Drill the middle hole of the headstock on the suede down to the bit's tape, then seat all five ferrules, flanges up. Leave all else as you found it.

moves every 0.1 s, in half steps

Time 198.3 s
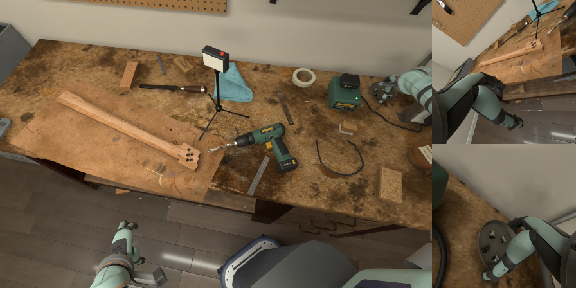C563 R661686406501600502544497590081t512488601i518594600m504594600e640619315 L442648260500600501542500409069t513501604i518420606m503420605e425595169

hold
R502496497t500509502i499489504m500496502
hold
hold
hold
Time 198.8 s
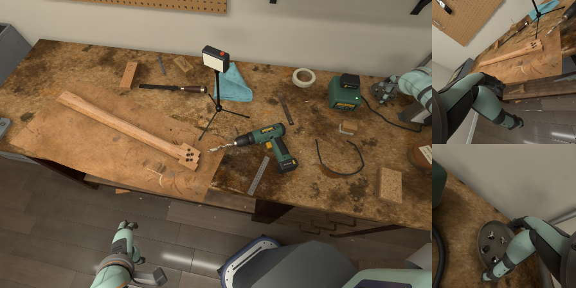C563 R661686406502600503544497590081t512487601i518593601m504592602e640619314 L442648260500600501542500409069t513501604i518420606m503420605e425595169

hold
hold
Rt501509502
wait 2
R498494499
R498490499
R499488497
R500486496
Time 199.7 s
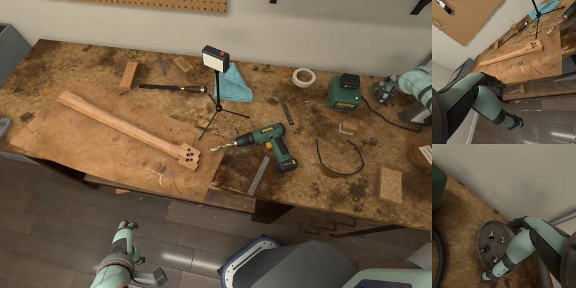C563 R661686406502600503544497590081t513487601i518593601m504592602e641618314 L442648260500600501542500409069t513501604i518420606m503420605e425595169

R502484497
R499482497
R499480497
R499480497
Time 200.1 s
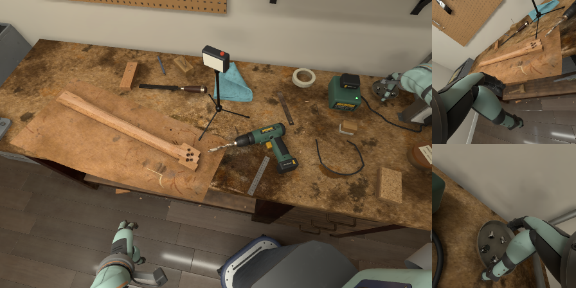C563 R661683406502600503544497590081t513487601i518593601m504592602e643616314 L442648260500600501542500409069t513501604i518420606m503420605e425595169

R499486497t501509502i499488504
hold
hold
hold
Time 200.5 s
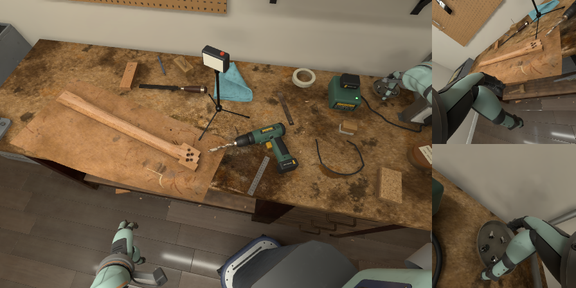C563 R661681406502600503544497590081t514487602i518593602m504592602e643616313 L442648260500600501542500409069t513501604i518420606m503420605e425595169

hold
R499468490
R496440482
R496430479
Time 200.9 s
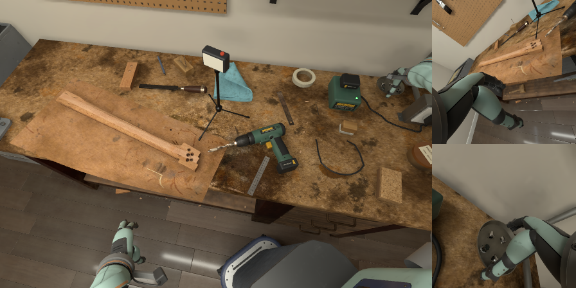C563 R661674404502600503544496590081t514487602i518593602m503592602e647610311 L442648260500600500542500409069t513501604i518420606m503420605e425595169

R495430481
R491432479
R488436477500498500500
R480442478500496500500
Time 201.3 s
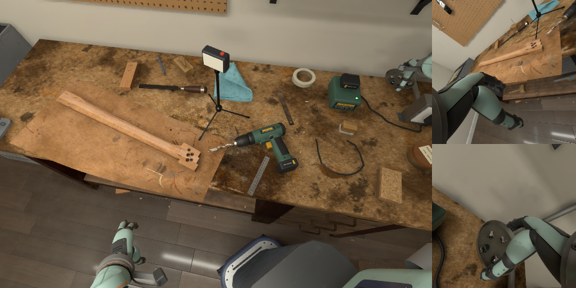C563 R659660400502600503543496590081t514487602i518593602m503592602e653598306 L442648260500600500542500409069t513501604i518420606m503420605e425595169

R472450473499494502500t499508502
R460460469499492502500
R447468463500490500500
R432480457500486500500
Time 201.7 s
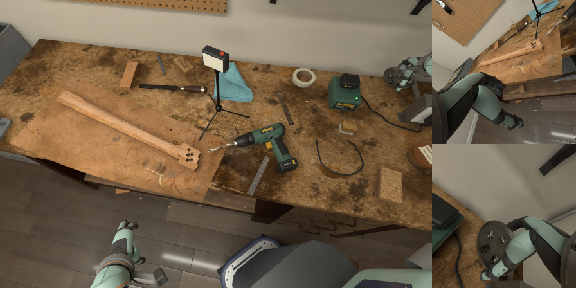C563 R649653393502600504537496593081t514487602i518593602m503592603e654584302 L442648260500600500542500409069t513501604i518420606m503420605e425595169

R422490452499484502500
R417494451499482502500
R415496452499482502500
R413498451499482502500
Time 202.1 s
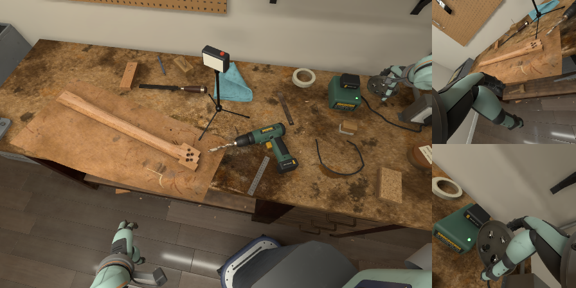C563 R631653383501600504524496597081t514487602i518593602m503592603e652573300 L442648260500600500542500409069t513501604i518420606m503420605e425595169

R413498451499480502500
R415496452499480502500
R413496451499482502500
R413496451500482500500
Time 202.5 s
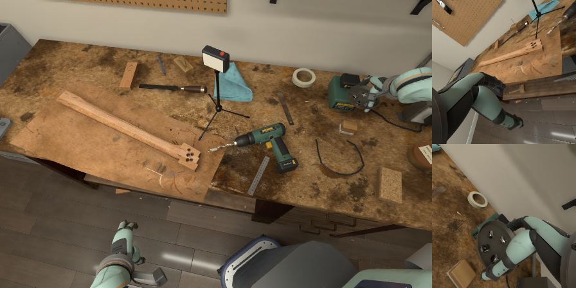C563 R612653372501600504510496599081t513487602i518593602m503592603e652571299 L442648260500600501542500409069t513501604i518420606m503420605e425595169

R415498452500480500500
R415498452499480502500
R415496452499482502500
R415496452499482502500
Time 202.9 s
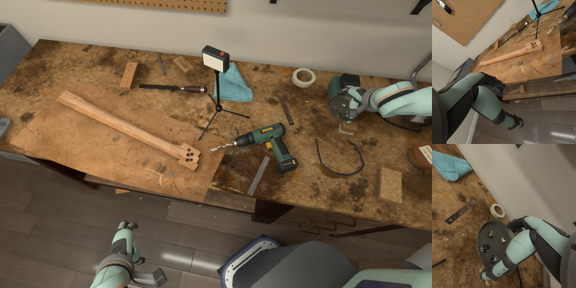C563 R593653361501600504496496600081t513487602i518593602m503592603e653578302 L442648260500600501542500409069t513501604i518420606m503420605e425595169

R416498453499482502500e500570525
R416498453499482502500e487576532
R414498454500482500500t498509502m500498501e479580537 Le500498500
R414498454500482500500
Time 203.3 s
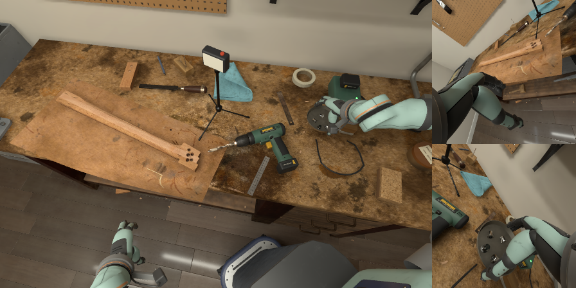C563 R574653351500600503482497598081t513487602i518593602m503593603e651595308 L442648260500600501542500409069t513501604i518420606m503420605e425595169

R415498452499482502500
R416496450499482502500
R416496450500480500500
R416498453500480500500
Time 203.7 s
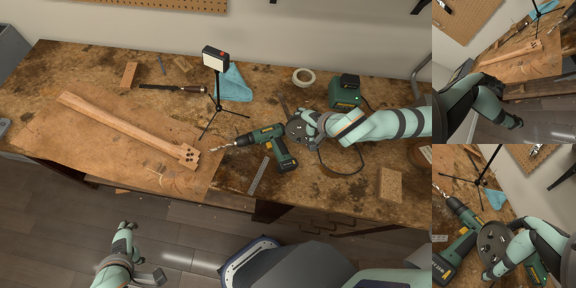C563 R554653341500600503468497595081t512487602i518593602m503593603e639610318 L442648260500600501542500409069t513501604i518420606m503420605e425594169

R416498453499482502500
R416498453499482502500t501508502i499487503
R417498451500482500500
R416496450500482500500
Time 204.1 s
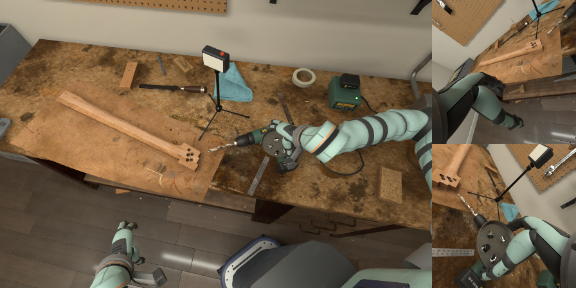C563 R536653330499600503455497589081t513487602i518593602m503592603e621620325 L442648260500600501542500409069t513501604i518420606m503420605e425594169

R422496454499482502500
R454496472
hold
hold
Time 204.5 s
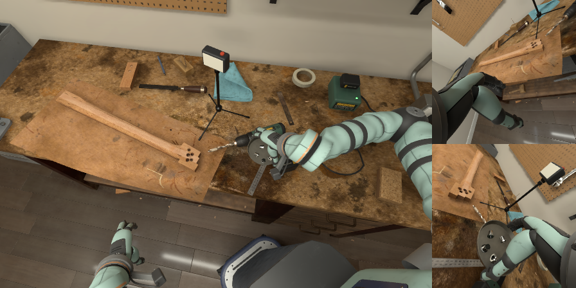C563 R527653325499600503450497587081t513487602i518593602m503592603e610623327 L442648260500600501542500409069t513501604i518420606m503420605e425594169

R504498500
hold
B502504496
B505511488
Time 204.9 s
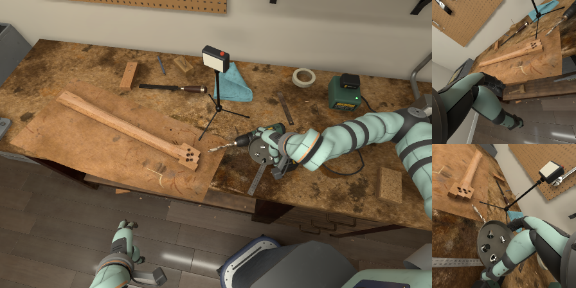C563 R527653325498600503451497587081t513487602i518593602m503592603e610623327 L442648261500600501541501409069t513501604i518420606m503420605e424594169

B508520479
B511527471
B515534464
B518541458
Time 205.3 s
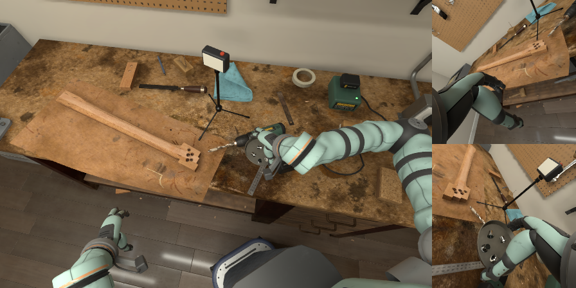C563 R524653325498600503460497591081t513487602i518593602m503592603e606623319 L432648268500600501532500405069t513501604i518420606m503420605e409594178

B521547451
B523551445
B525555441
B527558438
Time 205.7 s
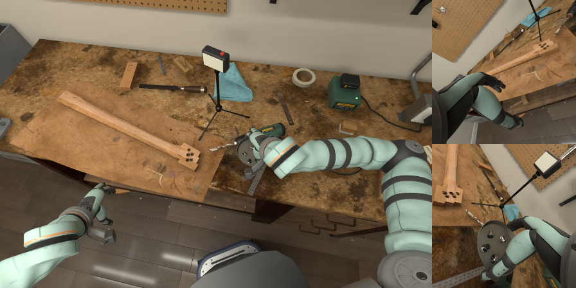C563 R518653324499600503476497597081t513487602i518593602m503592603e599623305 L418648285500600501516500401069t513501604i518420606m503420605e380595199

B528561435
B529562434
B529562434
B529561435
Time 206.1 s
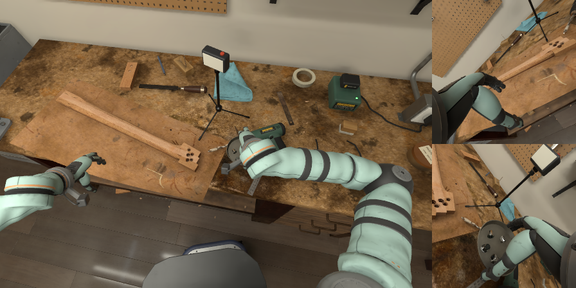C563 R510653325500600503496497600081t513487602i518593602m503592603e586623290 L404648307501600500495500400069t513501604i518420606m503420605e351595230

B528560436
Rt499509502i499486504m500499500 B527557439
B524553443
B522548448
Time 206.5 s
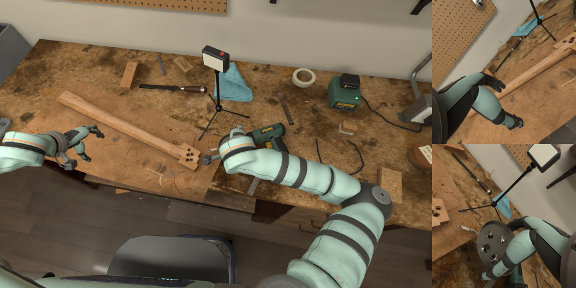C563 R504653328500600503515497599081t513487602i517593602m503593603e572623278 L396648329501600500477500403069t513501604i518420606m503420605e329595264

B519543454
B516537461
B513531468
B510523476
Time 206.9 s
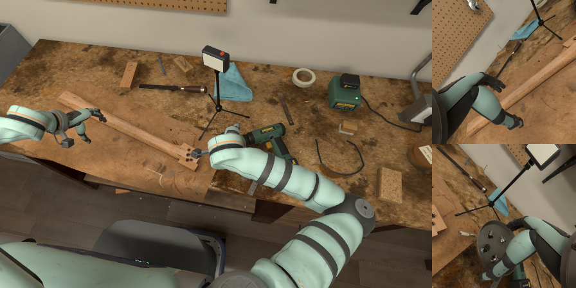C563 R500653329501600503526497597081t513487602i517593602m503593603e562623272 L394648343501600500466500406069t513501604i518420606m503420605e319594288

B507515484
B503507492
hold
hold
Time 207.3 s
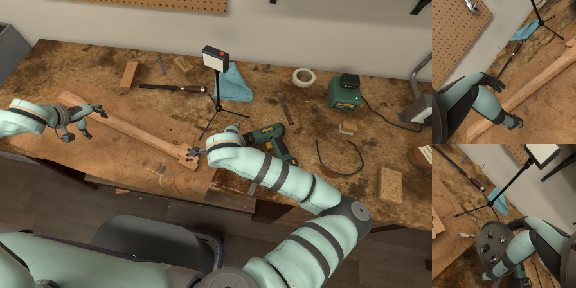C563 R500653330501600503528497596081t513487602i517593602m503593603e559623271 L394648346501600500464500407069t513501604i518420606m503420605e317594295

hold
hold
hold
R497496501501500498500
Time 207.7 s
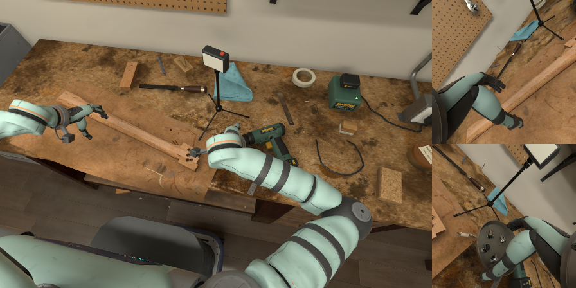C563 R500653330501600503528497596081t513487602i517593602m503593603e559623271 L394648346501600500464500407069t513501604i518420606m503420605e317594294

hold
hold
R465502501500488500500 L485496503
R429506508500476500500 L466496511
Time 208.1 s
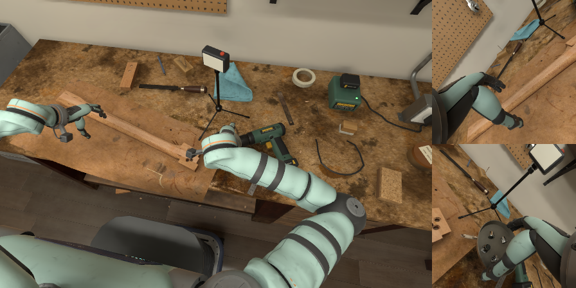C563 R495654330501600503522496598081t513487602i517593602m503593603e557624273 L392648346501600500464500407069t513501604i518420606m503420605e316594293

R414506511500474500500 L457496515
R412506510500474500500 L455498514
R414508509500472500500 L457498515
R417508509502472501500 L460496514
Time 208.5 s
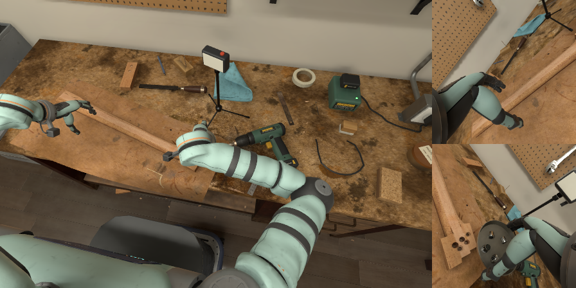C563 R476656333501600503501497600081t513487602i517593602m503593603e546629283 L382648350501600500464500407069t513501604i518420606m503420605e314589287

R417508509501474503500 L460496514
R417506509501474503500 L458496513
R417506509502472501500 L458496513
R418506511502472501500 L460498514
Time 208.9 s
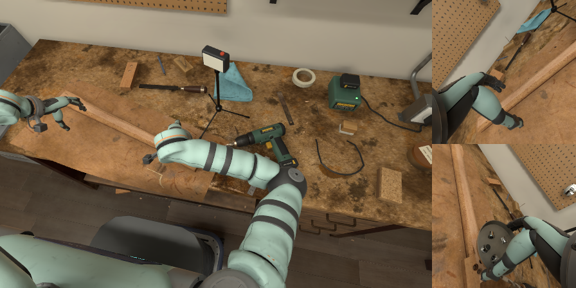C563 R457658335500600504480496598081t513487602i517593602m503593603e534632291 L372648354501600500464500407069t513501604i518420606m503420605e313584282

R416508510499472502500 L460498514501500503500
R417508509499474502500 L463496513
R419506510501474503500 L477496508
R419506510501472503500 L494496499500500500500
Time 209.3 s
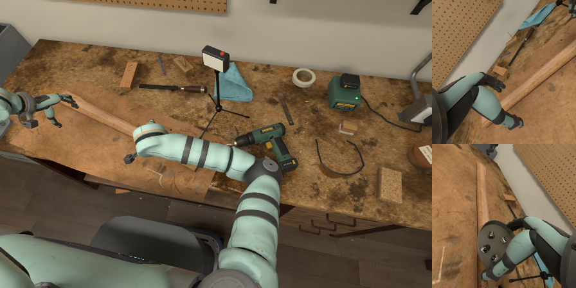C563 R438661338499600503461497592081t513487602i517593602m503593603e520632297 L366648356500600500464500407069t513501604i518420606m503420605e312582280

R419508510502472501500
R416506510502474501500
R418506511501474503500
R419506510501472503500 L501496498
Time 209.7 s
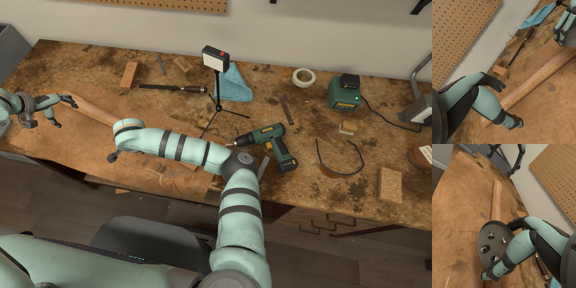C563 R419663341499600503443497582081t513487602i517593602m503593603e506631300 L366648356500600500464500407069t513501604i518420606m503420605e312582280

R419508510501472503500
R421508511501474503500
R432512507501478503500t501508502
R446518506502482501500e451484502
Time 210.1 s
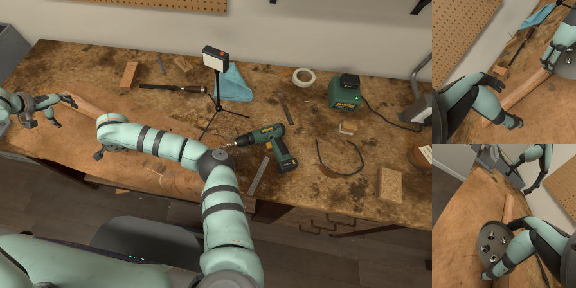C563 R402667343498600502428497570081t513487602i517593602m503593603e492629302 L366648356500600500464500407069t513501604i518420606m503420605e312582280

R463526505502488501500e465480505
R478534502501494503500e477484503
R491540500501496503500e487490502 L504496497
R500540500e492492502
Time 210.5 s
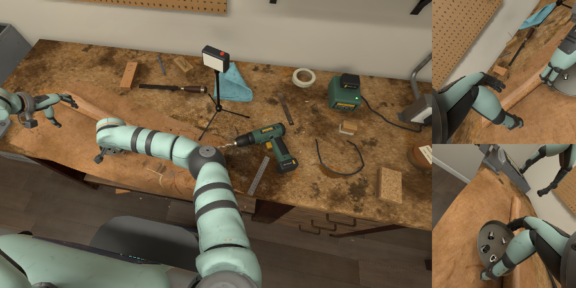C563 R397675343497600503425496566081t514487602i517593602m503593603e486625302 L366648356500600500464500407069t513501604i518420606m503420605e312582280

R503540499e492494502
R501534498e490494501
R501528498e489496499
R504522497t499508502i500486504m500499500e491498500
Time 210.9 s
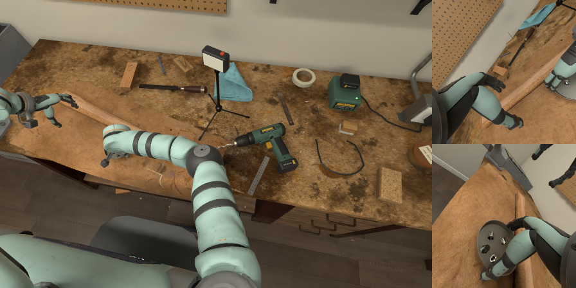C563 R397683344497600503425496566081t514487602i517593602m503593603e485624303 L366648356500600500464500407069t513501604i518420606m503420605e312582280

R502514497e491496500
R502510497e493496501
hold
Rt500515503i499489503m500494501
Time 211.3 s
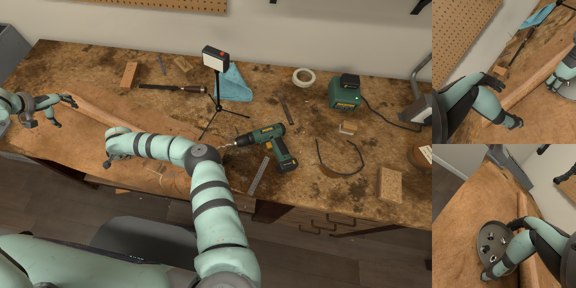C563 R397686343497600503425496566081t513487602i518593602m503593603e484624303 L366648356500600500464500407069t513501604i518420606m503420605e312582280

hold
hold
R501498498
Ri500488504m500495502
R501498498500500500500t499507502i500494502m500499500
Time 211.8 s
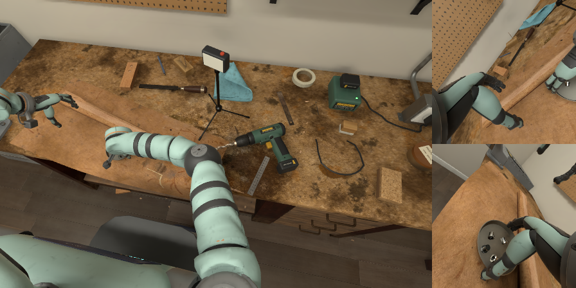C563 R397686343497600503425496566081t513488602i518594601m503592603e484624303 L366648356500600500464500407069t513501604i518420606m503420605e312582280

Rt499497499i500503498m500506497
Rt500489495i500508495m500510494
Rt503487493i500509494m500510494
Rt499490493
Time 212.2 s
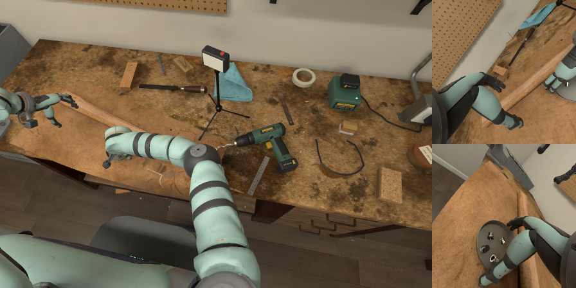C563 R397686344497600503425496566081t514478598i518601597m503601598e484624303 L366648356500600500464500407069t513501604i518420606m503420605e312582280

Rt498497496i500503498
Rt498500499
R502496497
Ri500499500
hold
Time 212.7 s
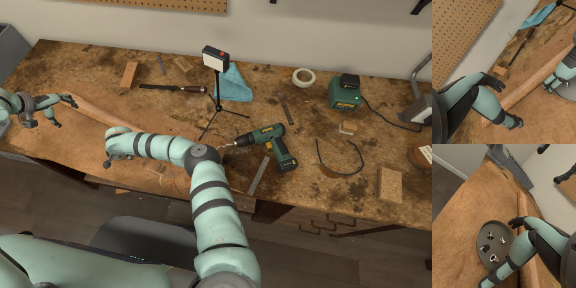C563 R397686344497600503425496566081t512476595i518603595m503604596e484624303 L366648356500600500464500407069t513501604i518420606m503420605e312582280

hold
hold
R502490497
R502484497e498480508
R501476498e499466511
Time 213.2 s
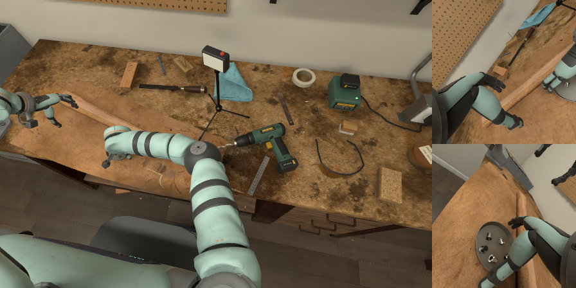C563 R397684343497600503425496566081t512475595i518603595m503604596e484622303 L366648356500600500464500407069t513501604i518420606m503420605e312582280

R501468498e500468509
R502460497
R502454497
R502452497
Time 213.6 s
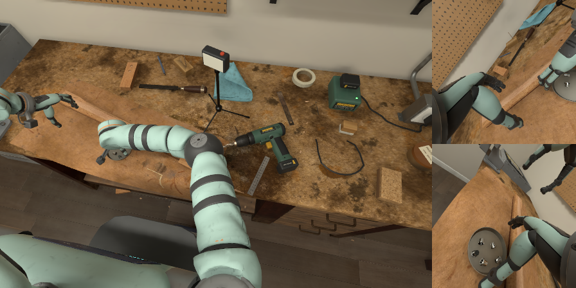C563 R397677343497600503425496566081t512475595i518603595m503604596e485615306 L366648356500600500464500407069t513501604i518420606m503420605e312582280

R504454497
R504470497
hold
hold
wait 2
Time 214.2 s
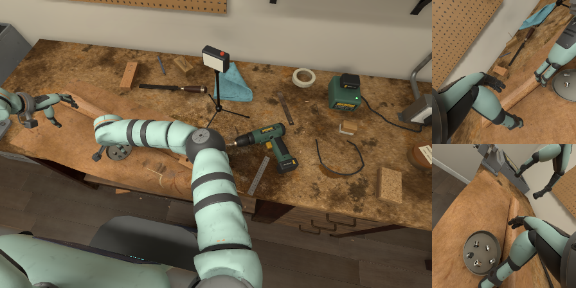C563 R397671343497600503425496566081t512475595i518603595m503604596e486612307 L366648356500600500464500407069t513501604i518420606m503420605e312582280

hold
hold
R505498496
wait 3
Lm500501500
Lt500502501i499498500m500510499
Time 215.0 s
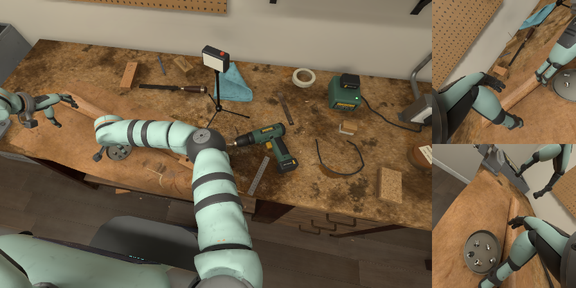C563 R398671343497600503425496566081t512475595i518603595m503604596e487612307 L366648356500600500464500407069t513501604i518420606m503420605e312582280

Lt500505500i497494499m501533485
Lt500507499i496492498m501538469
Lt500507498m501529465
Lt500505499i498497499m501512476
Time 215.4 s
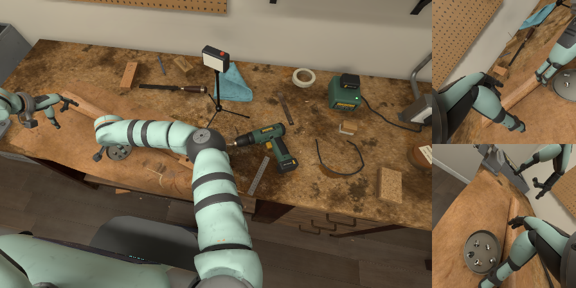C563 R398671343497600503425496566081t512475595i518603595m503604596e487612307 L366648356500600500464500407059t513508604i514412604m504460576e312582280

hold
Lm501501494
Lm500500496
Lm500500497
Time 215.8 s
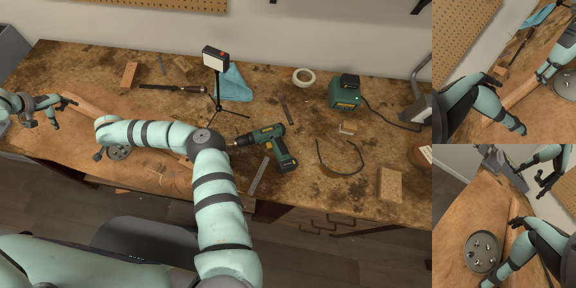C563 R398671343497600503425496566081t512475595i518603595m503604596e487612307 L366648356500600500464500407061t513511603i513411604m505463564e312582280

R516480495500506504500t500504503i500496503m500494504 Lt500495501i500511501
R540454490498518512500t500511507i500491507m500489508 Lt500489501i500516501
R558446487495526518500t500511507i500490507m500489507 Lt500488501i500515501
R565460486494530519500i500495503m500494503 Lt500487500i500513500
